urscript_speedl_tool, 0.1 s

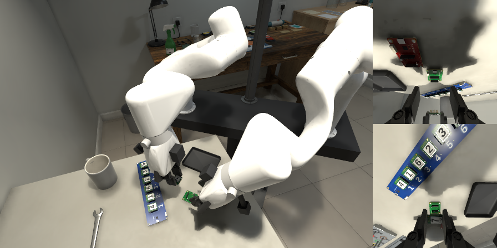R -72 488 345, 14 99 -8, 46 0 89, 27. L 8 523 304, -51 82 26, -46 0 -89, 54. Camera 586, -4 65 76, 100 7 0

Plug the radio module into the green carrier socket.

speedl(in_tool([-0.019, 0.001, 0.014, 0.00, 0.00, 0.00]), a=5) # right
rq_move(251) # right
speedl(in_tool([0.034, 0.004, 0.042, 0.02, -0.08, -0.01]), a=5) # left
rq_move(100) # left
